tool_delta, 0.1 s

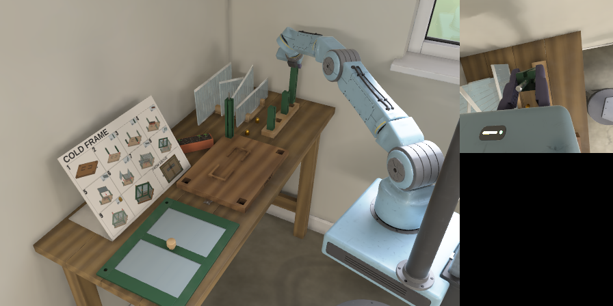R 276 801 1667, 30 79 54, 87 1 -49, 25. Base. Camera 1018, -1 60 80, 100 1 0

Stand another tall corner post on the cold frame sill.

R529507453500500500475 B500500500
